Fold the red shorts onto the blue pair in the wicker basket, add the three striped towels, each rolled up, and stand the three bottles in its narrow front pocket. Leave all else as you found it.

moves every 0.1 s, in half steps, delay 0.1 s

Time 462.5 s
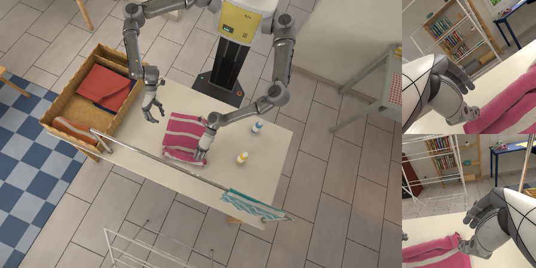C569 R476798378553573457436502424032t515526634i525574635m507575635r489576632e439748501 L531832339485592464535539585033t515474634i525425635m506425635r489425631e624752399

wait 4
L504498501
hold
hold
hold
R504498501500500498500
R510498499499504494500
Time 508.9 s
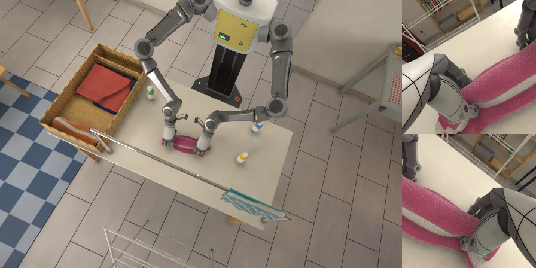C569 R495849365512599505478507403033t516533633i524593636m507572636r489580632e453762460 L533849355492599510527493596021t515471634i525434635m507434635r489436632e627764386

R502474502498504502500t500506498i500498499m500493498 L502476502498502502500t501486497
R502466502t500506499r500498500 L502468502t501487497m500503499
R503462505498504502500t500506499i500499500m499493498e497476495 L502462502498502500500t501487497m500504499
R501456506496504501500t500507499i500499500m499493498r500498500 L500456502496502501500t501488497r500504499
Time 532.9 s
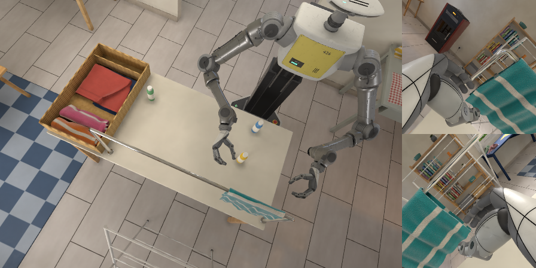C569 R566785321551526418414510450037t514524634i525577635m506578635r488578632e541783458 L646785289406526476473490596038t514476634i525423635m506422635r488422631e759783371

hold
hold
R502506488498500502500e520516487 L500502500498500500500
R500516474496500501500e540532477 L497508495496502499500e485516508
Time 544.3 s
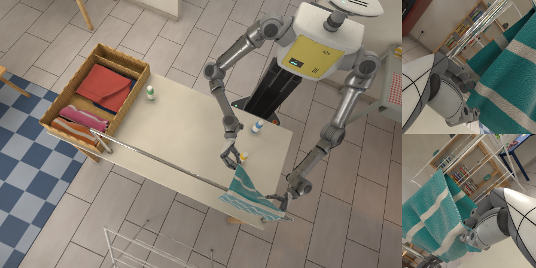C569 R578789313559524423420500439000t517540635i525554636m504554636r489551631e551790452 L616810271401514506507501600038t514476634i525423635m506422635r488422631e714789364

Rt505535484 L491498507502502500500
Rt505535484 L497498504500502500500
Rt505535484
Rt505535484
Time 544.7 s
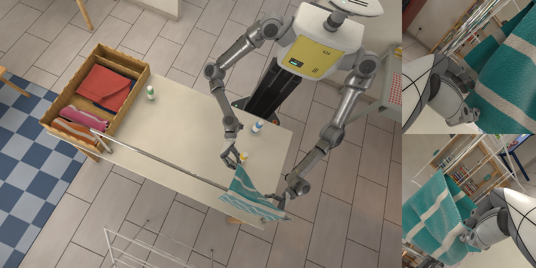C569 R578789313559524423421500439000t517540635i525554636m504554636r489551631e551790452 L615810271401514508508500600038t514476634i525423635m506422635r488422631e713788364

Rt505535484
Rt505535484
Rt505535484
Rt505535484
Rt505535484
Rt505535484
Rt505535484 Lt500499500i500501500m500502500r500502500
Rt505535484 L501496504t500498500m500501500r500504500
Rt505535484 Lt501490498i499505499m500503499r500505500
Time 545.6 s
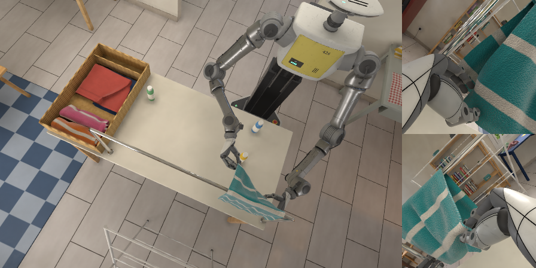C569 R578789313559524423421500439000t517540635i525554636m504554636r489551631e551790452 L615810271401514508508500600036t514476634i525423635m506423635r488423631e713788364

Rt505535484 L499498504t500498500i500502500m500503500r500502500
Rt505535484 L499498504t500498500i500503500m500504500r500501500
Rt505535484 Lt500496500i500502500m500501500r500502500
Rt505535484 Lt501481495i499510498m500505498r500503500
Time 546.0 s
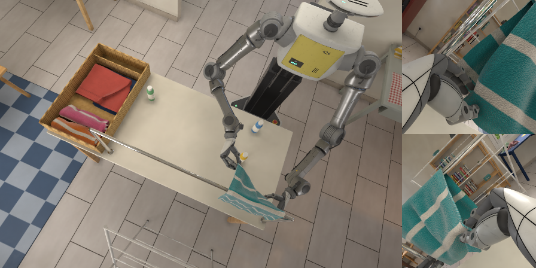C569 R578789313559524423421500439000t517540635i525554636m504554636r489551631e551790452 L614810271401514508508500600029t515471634i525426635m506427635r489427631e713789364

Rt505535484 Lt503473491i499515496m500508497r500504500
Rt505535484 Lt502477491i499514496m500508498r500503500
Rt505535484 Lt500487495m500506499r500504500
Rt505535484 Lt500488495i499509497m500504499r500504500
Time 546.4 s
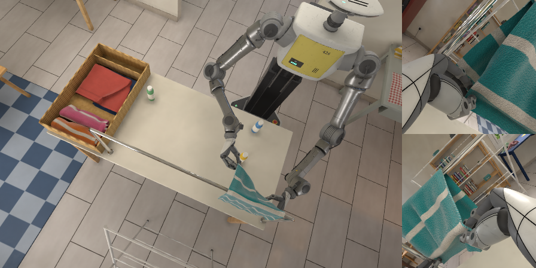C569 R578789313559524423421500439000t517540635i525554636m504554636r489551631e551790452 L614810271401514508508500600002t518453629i524436633m506434633r489431631e713789364

Rt505535484 L499498504t500486495i499511497m500505499r500504500
Rt505535484 Lt500485494i498512497m500505499r500503500
Rt505535484 Lt501484493i498513496m500506499r500503500
Rt505535484 L501496504t501483492i498515495m499507498r500503500
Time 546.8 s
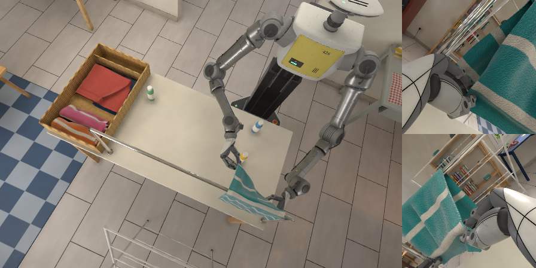C569 R578789313559524423421500439000t517540635i525554636m504554636r489551631e551790452 L614810272401514508508500600001t518452630i524436634m507436633r489436631e713789364

Rt505535484 Lt501482492m499507498r500503500
Rt505535484 Lt501481491i498516494
Rt505535484 Lt501481491m500507497r500502500
Rt505535484 L500498502t501480491
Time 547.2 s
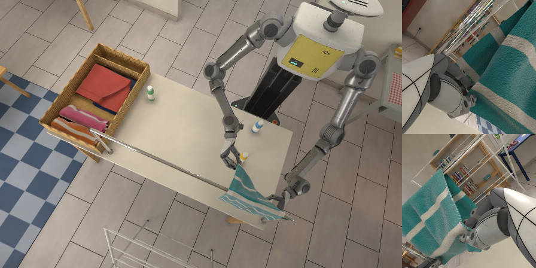C569 R578789313559524423421500439000t517540635i525554636m504554636r489551631e551790452 L614810272401514508508500600000t518452630i524436634m506437634r489439632e713789364

Rt505535484 L499498504t501480491m500507497
Rt505535484 Lt501480491i498517494r500501500
Rt505535484 Lt502480490m500508497
Rt505535484 Lt502480490
Rt505535484 Lt502479490i498518493m500508497r500501500
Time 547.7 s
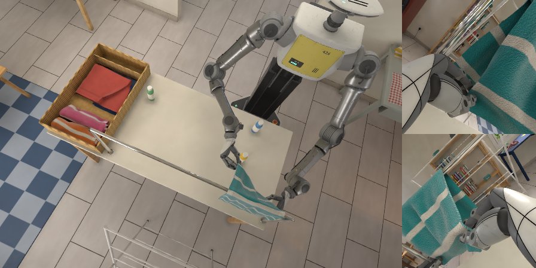C569 R578789313559524423421500439000t517540635i525554636m504554636r489551631e551790452 L614810272401514508508500600000t518452631i524436635m506438635r489442632e713789364

Rt505535484 Lt502479490
Rt505535484 Lt502479490
Rt505535484 Lt502478490m499509497r500501500
Rt505535484 Lt502478490i498518493
Rt505535484 Lt502478489i498519493m500509496
Rt505535484 Lt502477489r500501500
Rt505535484 Lt502477489i498520492m500509496
Rt505535484 Lt502477489r500501500
Rt505535484 Lt502477489
Rt505535484 L509494507502498500500t502477488m500510495r500501500
Rt505535484 L516488516500496500500t502477488
Rt505535484 L525484524500494498500t502477488
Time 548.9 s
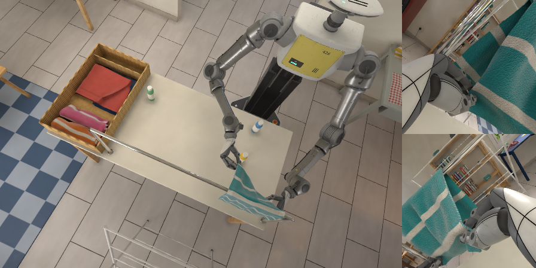C569 R578789313559524423421500439000t517540635i525554636m504554636r489551631e551790452 L615810273401514507507500600000t518452632i524436636m507439635r489443632e716790366

Rt505535484 L530478529500492498500t502477488
Rt505535484 L532476529499492496500t502477488
Rt505535484 L530474529501492496500t502477489
Rt505535484 L526474528500492498500t502477489
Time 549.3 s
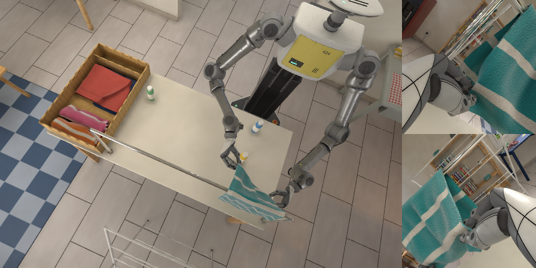C569 R578789313559524423421500439000t517540635i525554636m504554636r489551631e551790452 L621805278402517501501500600000t518452632i524436636m507438635r489444632e729793370

Rt505535484 L526472528500492498500t502477488
Rt505535484 L527470526500492498500t502477488
Rt505535484 L525470526498494498500t502477488
Rt505535484 L523468523498494498500t502477489
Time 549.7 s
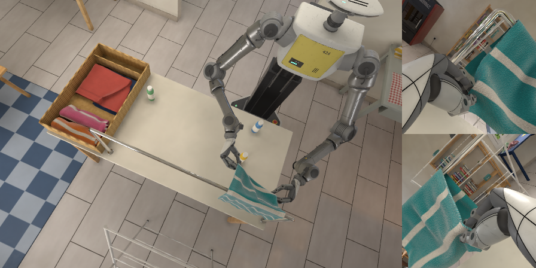C569 R578789313559524423421500439000t517540635i525554636m504554636r489551631e551790452 L627800284402520494494499600000t518452632i524436636m507438635r489444632e738793373

Rt505535484 L523466521501494496500t502477489
Rt505535484 L523464523501494496500t502477489
Rt505535484 L521464521501496496500t502477489i498521492e538478487
Rt505535484 L516468516500496498500t502477488e530480486
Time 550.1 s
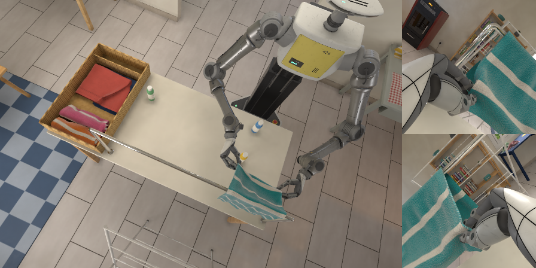C569 R579789313559524423421500439000t517540635i525554636m504554636r489551631e551790452 L632793288403523489489499599000t518452632i524436636m507438635r489444632e748789372

Rt505535484 L510478512t502477488
Rt505535484 L507488507t502476488r500501500
Rt505535484 L501494504500500500500t502476488
Rt505535484 Lt502476488
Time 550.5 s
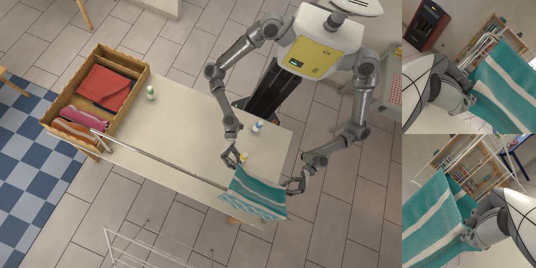C569 R579789313559524423421500439000t517540635i525554636m504554636r489551631e551790451 L634789290404523488487499599000t518452632i524436636m507438635r489444632e751787371

Rt505535484 Lt502476488
Rt505535484 Lt502476488
R500496502500500502500t505535484 L502496502498500500500t502476488
R501492504495496505500t505535484 L503492505492502499500t502476488
R501486506490494511500t505535484 L503486507484506498500t502476488
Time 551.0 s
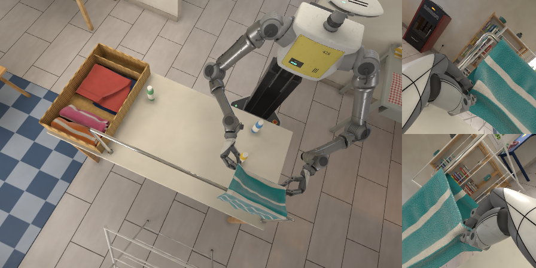C569 R579788313559524423421497438000t517540635i525554636m504554636r489551631e551790452 L634788290404524488488502599000t518452632i524436636m507438635r489445632e751787371

R503480510485490518500t505535484 L503480508478510497500t502476488
R503476510483488522500t505535484 L505476509472512498500t502476488
R503474510480488523500t505535483 L505472509470514498500t502476488
R503472510480486523500t505535483 L505472511470514498500t502476488
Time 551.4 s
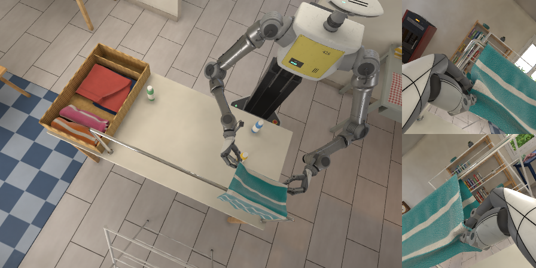C569 R579784315562524425428478434000t517540635i525554636m504554636r489551631e553792454 L635783292403524491497521598000t518452632i524436636m507439635r489445632e750790374

R505470511481486521500t505535483 L505472511470512498500t502476488
R505470511479486521500t505536483 L505472511468512499500t502476488
R503470510479488521500t505536483 L505468511468514499500t502476488
R503468510479488521500t505536483 L505468511470514500500t502476488
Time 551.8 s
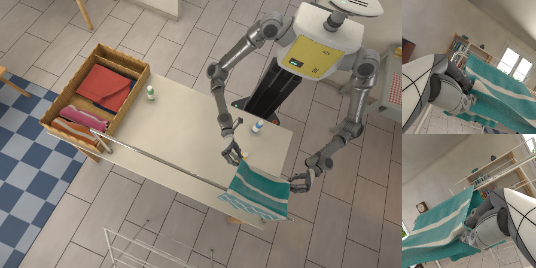C569 R580777317565524428441456432000t517540635i525554636m504553636r489551631e557795454 L636777294403524495506544590000t518452632i524436636m507439635r489445632e747793378

R503466510479486523500t505536483 L505468509470512500500t502476488
R505468511479486523500t505535483e522510485 L505468509470512500500t502476488
R503466510479488521500t505535483 L503466508470512500500t502476488
R503464508479488521500t505535483 L503464508470512500500t502476488e473504494
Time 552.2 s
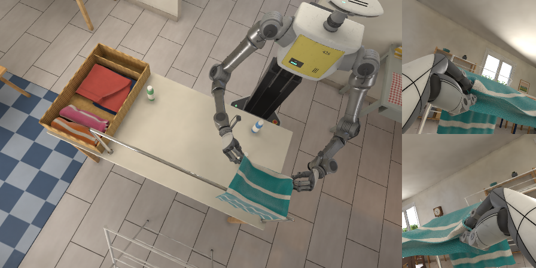C569 R581771319567525430457437436000t517540635i525554636m504553636r489551631e560797452 L637771295403525498515563576000t518452632i524436636m507439635r489445632e743795378

R503464508477488521500t505535483 L503462508467512501500t502476488
R505464509477488521500t504535483 L503464508469514502500t502476488
R503462510479488521500t504535483 L505464509470514500500t502476488
R503462510479488521500t504535483 L505462509469512502500t502476488
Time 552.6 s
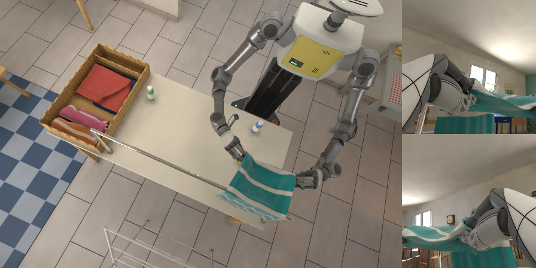C569 R581763320569525432474421445000t517540635i525554636m504553636r489551631e561796448 L637763297403525502521579557000t518451632i524436636m507439635r489445632e739795376

R503460508477486521500t504535483 L505460511469512502500t502476488
R503460508477486521500t504535483 L505460509469512502500t502476488
R503458508477488519500t504535483 L503458508469512502500t502477488
R503458508477488519500t504535483 L503458508469512502500t502477488m499510496
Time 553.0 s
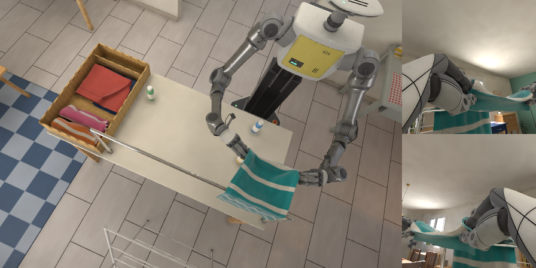C569 R582754322572524435493410458000t517540635i525554636m504553636r489551631e559793443 L638754299403524504524590535000t518451632i524436636m507439635r489445632e737792371

R503456510475488521500t504535483 L505456509467512501500t502477488
R503456510475488521500t504535483 L505456509467512503500t502476488
R505456509477488519500t504535483 L503456508469512504500t502476488i498521491
R503454508477488519500t504535483e489476462 L503454508469512504500t502476488
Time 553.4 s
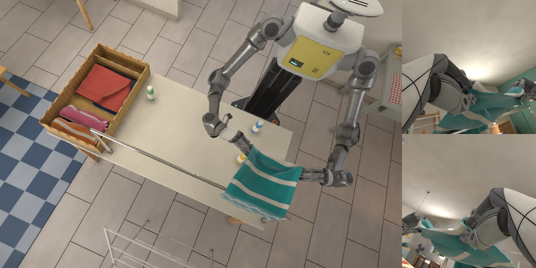C569 R583745323574524437510404476000t517540635i525554636m504553636r489551631e556789437 L638745300403524507524596510000t518451632i524436636m506440635r489445632e735787364

R503452508475490521500t504535483 L503452508469512504500t502476488
R503452508475490521500t504535483 L503452508469512504500t502476488
R503452508475488519500t504535483 L505452507469510502500t502476488
R503452508475488519500t504535483 L505450507469510504500t502476488
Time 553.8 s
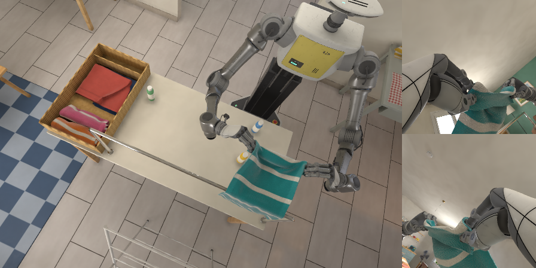C569 R583735325575523438526404496000t517540635i525554636m504553636r489551631e553783429 L639735301403524509522596485000t518451632i525437636m506440635r489445632e733781356

R503450508475490521500t504535483 L503450508467512503500t502476488e475462462
R503448508475490521500t504535483 L503450508467512503500t502476488
R503448508475490519500t504535483 L503448508469510504500t502476488
R503450508477490519500t504535483 L505448509471510504500t502476488
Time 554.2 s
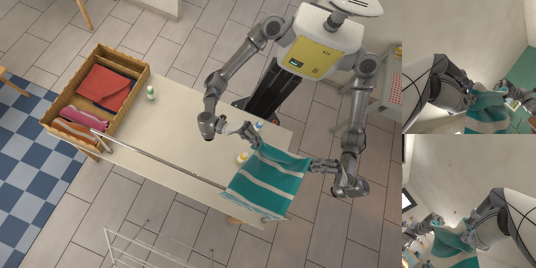C569 R584724326576523440540410516000t517540635i525554636m504553636r489551631e549774422 L639724303403523511517590460000t518451632i525436636m506440635r489445632e729773349

R503458507482492516500t504535483 L505458509475508505500t502476488i497521491
R503470507486494510500t504535483 L503470507483506504500t502476488
R501484506t504535483 L501484504492504501500t502476488r500501500
R499494504498498502500t504535483 Lt502476488m500511495
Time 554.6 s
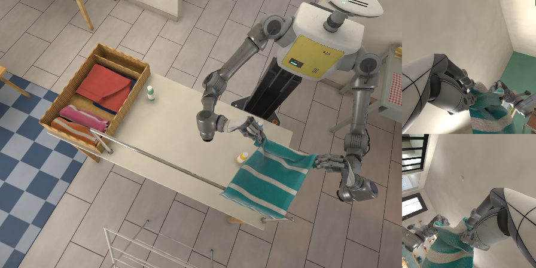C569 R584718326577523441546416527000t517540635i525554636m504553636r489551631e547769418 L640718303403522512513584448000t518451632i528437636m506439636r489445632e728767345

Rt504535483 Lt502476488
Rt504535483 Lt502476488
Rt504535483 Lt502476488
Rt504535483 Lt502476488
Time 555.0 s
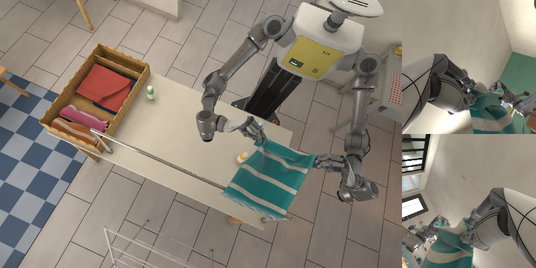C569 R584718326577523441546416528000t517540635i525554636m504553636r489551631e547769418 L640718303403522513513584448000t518451632i528438636m507439636r489446632e728767345

Rt504535483 Lt502476488
Rt504535483 Lt502476488
Rt504535483 Lt502476488
Rt504535483 Lt502476488
Rt504535483 Lt502476488
Rt504535483 Lt502476488
Rt504535483 Lt502476488
Rt504535483 Lt502476488
R499498504495500503500t504535483 L502498502494502501500t502476488
R499498504486496510500t504535483 L502498502482504501500t502476488
R500498502473492520500t504535483 L502498502467508503500t502476488
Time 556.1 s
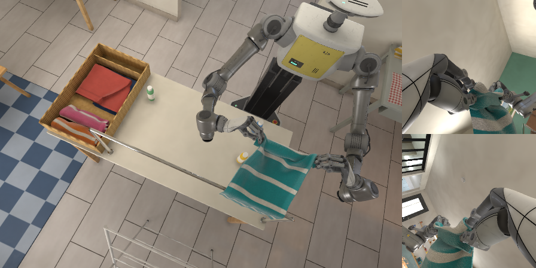C569 R584718327577523441548417530000t517540635i525554636m504553636r489551631e547767417 L640718303403522513512583445000t519451632i528437636m507439636r489446632e727766344

R502496502461490531500t504535483 L502498502451512505500t502476488
R502496502454488536500t504535483e496450459 L502498502443514506500t502476488
R499496504452486538500t504535484 L504496503440514508500t502476488
R501498504452484538500t504535484 L504496503441514506500t502476488
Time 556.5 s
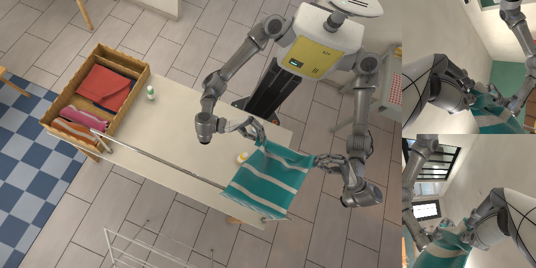C569 R584718326577522440560443556000t517540635i525554636m504553636r489551631e546759410 L639718303403522512503557418000t519451632i528437636m507439636r489446632e724757338

R501496504454484540500t504535484 L503496505441514506500t502476488
R499496506454486540500t504535484 L503496505439514505500t502476488
R499496506452486538500t504535484i495479490 L504496503439514505500t502476488
R499496504452486538500t504535484 L504496503439516505500t502476488
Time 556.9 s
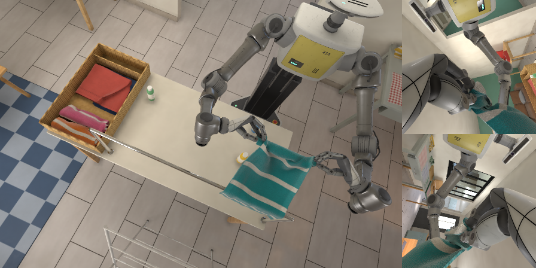C569 R584718326578522441563486577000t517541635i525555636m504553636r489551631e543748406 L639718303403521512491514401000t519450632i528437636m507439636r489446632e723746334

R497496504454488540500t504534484 L504496503439514505500t502476488e510446483
R499498506454488540500t504534484e478450501 L504498503441512504500t502476488e527444484
R499496506452486538500t504534484 L506498503441514504500t502476488
R497496506452486538500t504534484e474454510 L506498503439514505500t502476488e521456491
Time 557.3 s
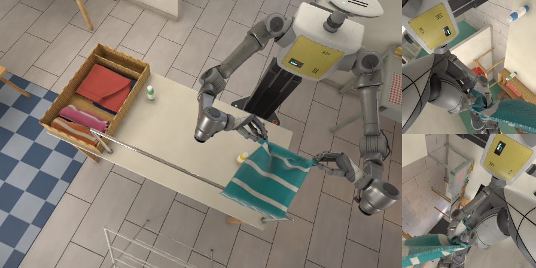C569 R584718326577522441552531580000t517541635i525555636m504553636r489551631e539739406 L639718303403522513481469407000t519450632i528437636m507439636r489446632e727736331

R497498504454488540500t504534484e469452518 L504498503439514505500t502476488
R497498506452488540500t504534484 L506496503439512505500t502476488
R497498506452486538500t504534484 L506498501439512505500t502476488
R497498504452488538500t504534484 L506498501440514508500t502476487i494521491
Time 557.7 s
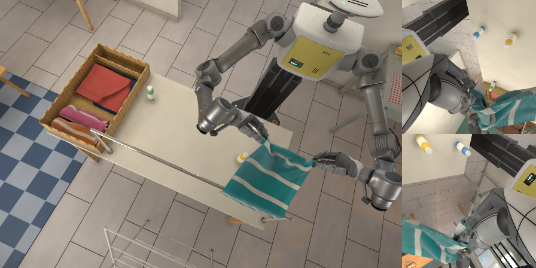C569 R584718326578522441529570565000t517541635i525555636m504553635r489551631e533732410 L639718304403522513475430433000t519450632i528437636m507439636r489446632e733731330

R497498504452488538500t504534484 L504498501440512508500t502476487
R497498506452488538500t504534484 L504498501438512507500t502476487
R499498506452488538500t504534484 L504498503439512505500t502476487
R499498506452486538500t504534484 L504498503440512508500t502476487
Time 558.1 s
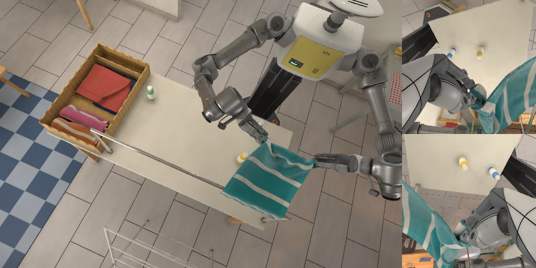C569 R584718326578522441501593536000t517542635i525555636m504553635r489551631e529730415 L639718303403522513475407474000t519450632i527437636m507439636r489446632e739729332

R497498506452486538500t504533484 L504498503440512508500t502476487
R499498504452488538500t504533484 L504498501438512507500t502476487
R499498504450488537500t504533484 L504498501438512507500t502476487
R499498504450486537500t504533484 L504498503440512508500t502476488e528520514
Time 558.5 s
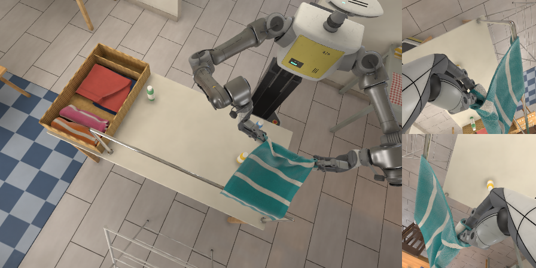C569 R584718326577523441471596499000t517542635i525555636m504553635r489551631e525730422 L639718303404523513480404521000t519450632i527437636m507439636r489446632e747730334

R497498504452486536500t504533484 L504498503440514510500t502476488
R499498504452488536500t504533484 L502498502440514510500t502476488
R499498504450488535500t504533484e492526531 L502498502440512510500t502476488
R501498504450486535500t504533484 L501498504440512510500t502476487
